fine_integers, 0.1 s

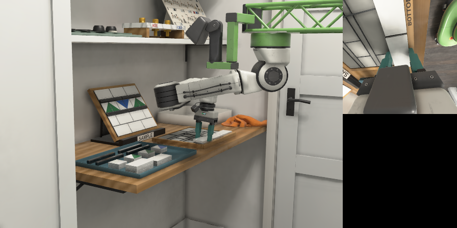R 674 -120 39, 8 6 -100, -99 -7 -8, 48. Base. Camera -282 1457 438, 58 -80 -16, -81 -58 1
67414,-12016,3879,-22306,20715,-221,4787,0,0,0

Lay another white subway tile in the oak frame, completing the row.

67455,-12104,3648,-22699,21074,-195,3830,-3,-6,1
